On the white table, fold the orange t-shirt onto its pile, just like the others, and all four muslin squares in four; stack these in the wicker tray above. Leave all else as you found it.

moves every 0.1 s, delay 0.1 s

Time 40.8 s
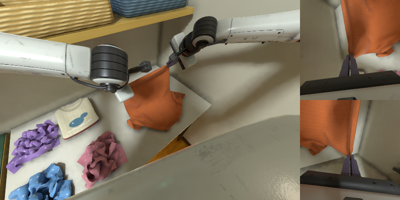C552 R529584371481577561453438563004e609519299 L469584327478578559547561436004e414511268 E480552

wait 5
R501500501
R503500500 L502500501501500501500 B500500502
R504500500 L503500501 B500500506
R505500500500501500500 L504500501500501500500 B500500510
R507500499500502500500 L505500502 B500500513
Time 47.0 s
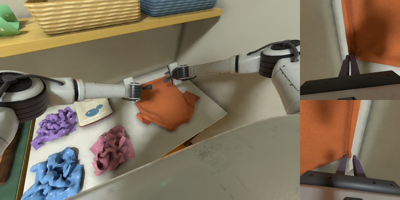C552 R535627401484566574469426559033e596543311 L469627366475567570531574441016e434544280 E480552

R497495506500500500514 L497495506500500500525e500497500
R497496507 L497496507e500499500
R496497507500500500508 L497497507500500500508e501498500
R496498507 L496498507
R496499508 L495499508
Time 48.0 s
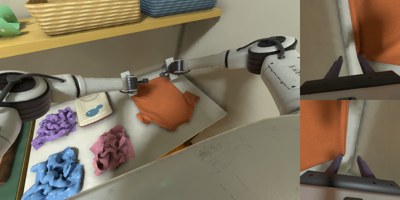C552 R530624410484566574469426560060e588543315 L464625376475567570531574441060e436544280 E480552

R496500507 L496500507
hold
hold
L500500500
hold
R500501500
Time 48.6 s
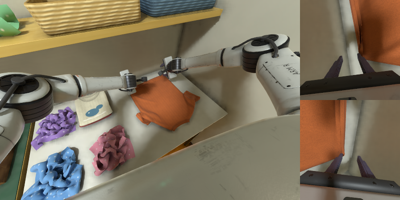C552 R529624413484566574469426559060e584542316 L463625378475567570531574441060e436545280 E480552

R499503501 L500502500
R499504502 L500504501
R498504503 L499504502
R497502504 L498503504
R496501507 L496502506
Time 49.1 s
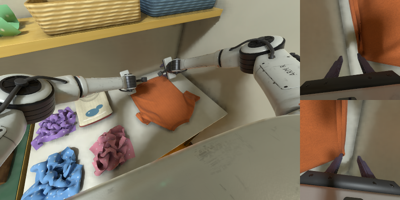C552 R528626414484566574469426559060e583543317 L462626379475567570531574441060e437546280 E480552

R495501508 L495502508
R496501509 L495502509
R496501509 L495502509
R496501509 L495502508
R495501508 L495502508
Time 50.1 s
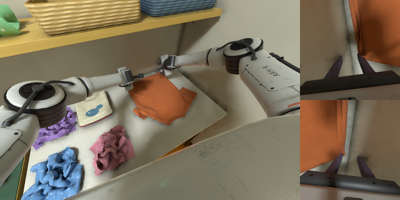C552 R524626422484566574469426560060e573545319 L458626387475567570531574441060e441550280 E480552

hold
hold
R500494500500500500494 L501496499500500500493
R501487498500500500485 L502489497500500500485
R504482494 L503483493
R506481489500500500483 L505480490500500500488
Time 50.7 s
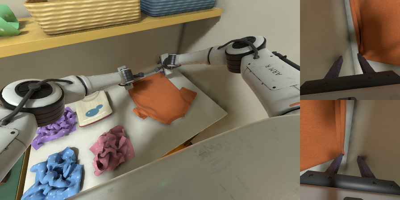C552 R524623422484566574469426559060e574543319 L458624386475567570531574440055e440549280 E480552

R508482486 L508482487
R509485483e521485494 L509485483
R511488480e522486493 L511487480
R512490478500500500497 L511489479
R510494481500500500507 L510494481
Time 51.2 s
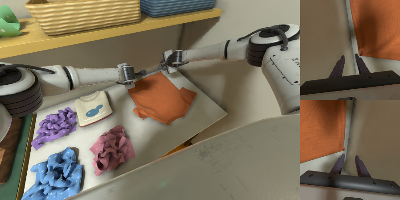C552 R528614413484565574469426559043e586536316 L463615378475567570531574441043e434539280 E480552

R507497487 L507497486500500500503
R504499493 L504500493
hold
hold
L500500500500500500503
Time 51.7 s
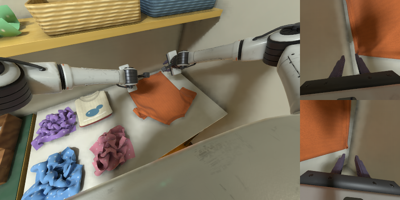C552 R532612407484565574469425559040e593534313 L466613372475566570531574441043e432535279 E480552

L500500500500500500495
hold
hold
hold
R500501499499503502500 L501500500501497498500
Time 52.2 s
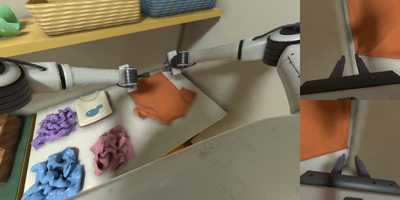C552 R532612407484565574469426559040e593534313 L466613372475567570531574441041e432536279 E480552

R499501499497505505500 L501500500501495495500
R499501498496507509500 L501501499502493492500
R499501498495510511503 L500501499502490490503
R499502497494511511500 L502501499502490489500
R499501497495510511500 L502501500503490490497
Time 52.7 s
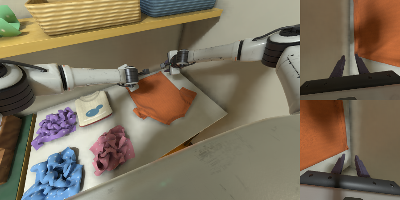C552 R531613406484568572488427567040e593536313 L467613372475568569548570448043e432537279 E480552

R500501497495510511500 L501502499503490490500
R500502498494510511503 L502502499503490489500
R499502498494510511495 L501502500503490490500
R499503498495511511494 L501502500502490490500
R499503498495511511500e501501499 L501503499502490489500
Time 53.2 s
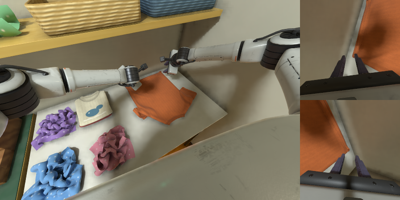C552 R531614405483572567518435574043e594537312 L467614371475569568570561463038e431540279 E480552

R499503498495510511504 L501503499503490489500e499502500
R498503498495510511500 L501503499503490490500
R499504498494510511500 L501503500502490490503
R499503498494510511500 L501504500502490490500
R499504499495510511500 L501504500503490490497
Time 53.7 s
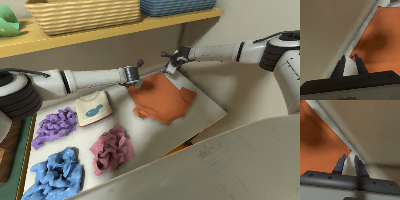C552 R530616404481575564543448574037e594539312 L468615371477571566586547479038e431542279 E480552

R500505499495511511503 L501504499503490490500
R500505498495511511497 L500504500503490489500
R499504498495510511500 L501505500503490489500
R499505499494510511500 L501506499502490490500
R499505500495510511500 L501505500502490490500
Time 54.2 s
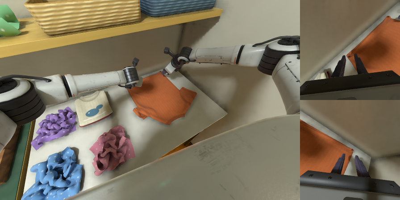C552 R530618403477576561567467567040e596542312 L468618371478573565596529499035e430546279 E480552

R499506499495510511500 L501506500503490490500
R499506499495510511500 L501507500503490490500
R499506499495510511500e499502501 L501507500503490489503
R499508499495510511500 L500507500502491490500
R498508500495509510503 L500509500502492491500
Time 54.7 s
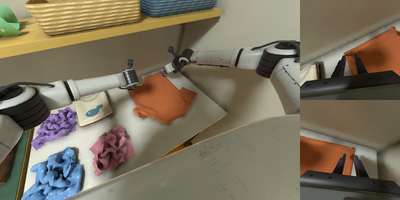C552 R529622402472577558585492552034e596544311 L469622371481574564598507521035e429551278 E480552

R500517500497506506500 L500517500502495494500
R500524500 L500524500501498498494
R500522500500500500495 L501522499
R500515500 L500515500
R500509499 L500508500500500500505
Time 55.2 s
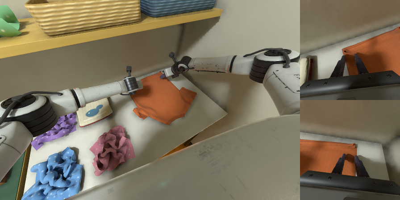C552 R529632402470577557589500546037e594549311 L469632370482574564596500527038e430558277 E480552

R500504500500500500504 L500504500
R500503500500500500515
hold
hold
hold
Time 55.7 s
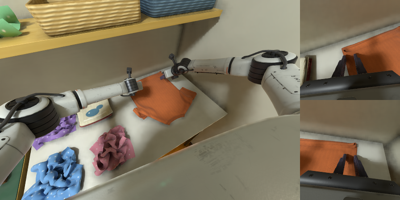C552 R529633402470576558589500546031e594550312 L469633371482574565596499528032e431559277 E480552

R501503500499500499496
hold
hold
L500503500499500501493
hold
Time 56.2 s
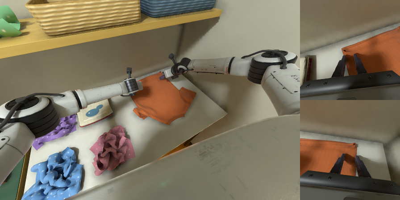C552 R529633403470576557589500546033e594550312 L469633371482574565596500528032e431559277 E480552

hold
hold
hold
hold
R501503499500500500492 L500503499499500500495
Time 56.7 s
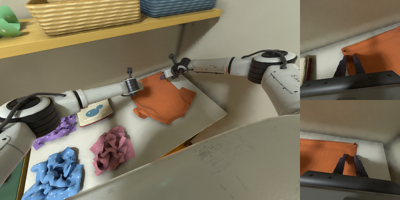C552 R529633403470576557589500546033e594550312 L469633371481574565596500527026e431559277 E480552

R500503499
R499503499499500499490 L501503500500500500494
R498503498499500499493 L502503500
R498503498500500500490 L502503500499500500495
R499503498 L502503501
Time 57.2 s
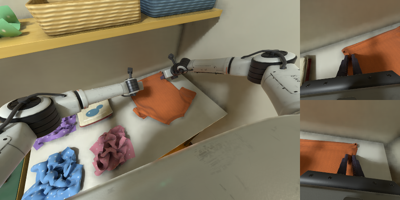C552 R528633402470576557589500546013e594550312 L470633371482574565596500527010e432559277 E480552

R499503498499500499495 L501503501499500500497
R498503498 L502503500
R498503499 L502503500
R497503498 L503503500
R497503498 L503503500499500500495
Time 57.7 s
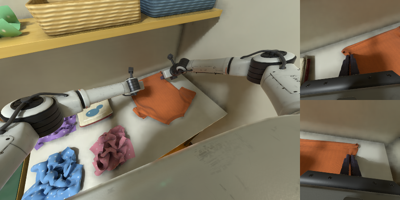C552 R527633401470576557589500546007e593551312 L471633371481574565596500528005e433559277 E480552

R498503498 L503503500
R498503498500500500495 L502503500
hold
L501503500
hold
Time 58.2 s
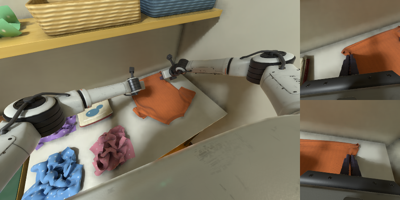C552 R526633401470576558589500546007e593551312 L472633372481574564596500528004e434559277 E480552

hold
hold
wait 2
R500495500500500500500 L500496501501501500500
R500487501502500501500 L500487502503501501500
R499477503504500502500 L498477503504500501500
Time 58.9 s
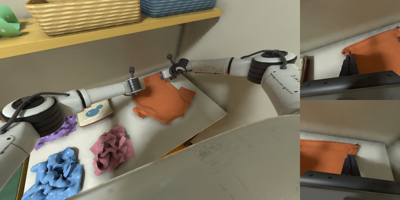C552 R526632400470576558589500546003e593550312 L472632371482574565596500527004e434559277 E480552

R498471504506500503500 L498471503505500501500
R498468504506500504500 L497469504506500502500
R498469504506499504500e510490496 L497469505506500502500
R498469505506499503500 L497469505505500502500
R498469505506500503500 L497469505505499502500e497483502
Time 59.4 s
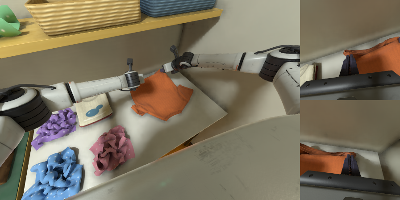C552 R525617402466568565589500546003e599546309 L471617373480566572596500527004e429552278 E480552

R498470505506500503500 L497469504506499502500
R498471506506500503500 L497471504506500502500
R498477504505500503500 L496477504504500501500
R499484503503500502500 L497484503502500501500
R500492502 L499492501501500501500
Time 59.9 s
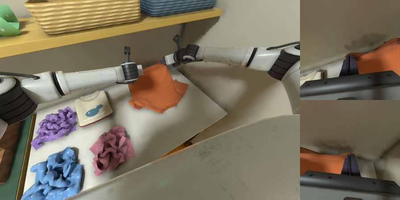C552 R524600405462558572589500547003e603544307 L469600376478558578596500527004e426544278 E480552

hold
hold
hold
hold
hold
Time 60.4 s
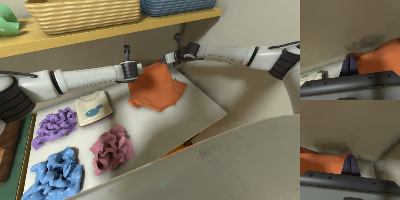C552 R524598405462558572588500547003e603543307 L469598376478558579596500527004e426544278 E480552

hold
hold
hold
hold
hold
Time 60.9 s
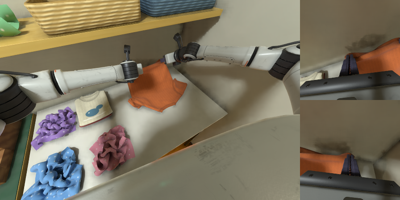C552 R524599405462558572588500547003e603543307 L469599376478558579596500527004e426544278 E480552

hold
hold
hold
hold
hold
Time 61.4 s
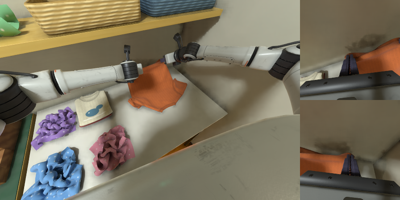C552 R524599405462558572588500547003e603543307 L469599376478558579596500527004e426544278 E480552

hold
R500501500 L500501500
R500506500 L500506500
R500513499 L500513500
R501519498 L501519499
R503522496e499507500 L502522497
R505521493499500500500 L503521494499500499500
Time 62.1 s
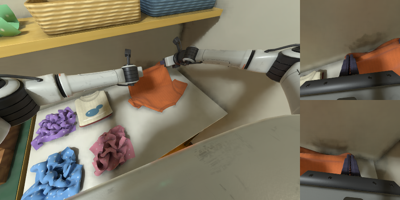C552 R524604405462558572588500547003e603546307 L469604376478558579596500527004e427547278 E480552

R506519489497500499500 L505520490497500499500
R508518485496500498500 L508518485495500499500
R510517482495500497500 L510516481495500499500
R511517481495500497500 L511516481495500499500
R510517482496500498500 L509518482495500499500
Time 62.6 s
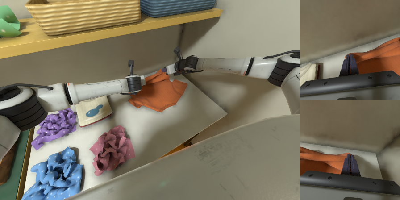C552 R528615398464563569589500547003e606548305 L472615369479562575596500527004e427552277 E480552

R509518483496500498500 L510518483495500499500
R509517483496500498500 L509517483496500499500
R508517483496500498500 L509517483496500499500
R509517484496500498500 L509517483496500498500e502504500
R509517483496500498500e505500496 L509516483495500498500
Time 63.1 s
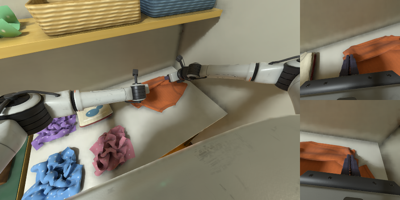C552 R532623389466568565589500546003e610550301 L477624360480568570596500527004e428556277 E480552

R509516483496500498500e505498496 L509515484495500499500
R507512486496500498500 L507512486496500499500
R506509490497500498500 L505509490
R503505495 L502505495499500500500
hold
